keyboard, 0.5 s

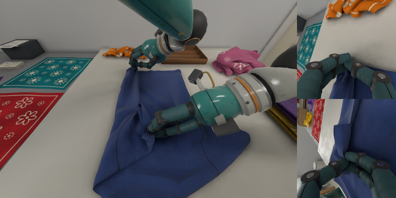R 14 204 117, -81 58 -1, 55 77 31, 0, tips 0 -6 143, 12 6 145, -12 7 145. L -50 205 407, -64 61 46, 74 65 18, 0, tips 0 5 143, 12 -1 143, -12 -8 146. Base. Head 0 45. Camera 1047, 0 71 71, 100 0 0

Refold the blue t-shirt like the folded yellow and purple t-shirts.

R> d1 w1 L> d1
